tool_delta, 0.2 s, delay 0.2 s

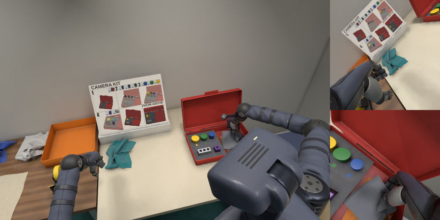R 329 928 853, 7 96 -27, -19 28 94, 0, tips 18 44 122, 19 60 125, 4 55 126, -13 53 122, -29 55 110. L -367 823 575, 0 100 3, -6 3 -100, 41, tips 15 -19 124, 21 -74 125, 4 -74 125, -13 -75 122, -28 -77 109. Base. Camera 977, -4 64 76, 100 7 0

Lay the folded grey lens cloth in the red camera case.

R500500500500500500539t497477502i502513500m500519499r500520499l502520498 L500500500500500500501t500500500i500500500m500500500r500500500l500500500 B500500500
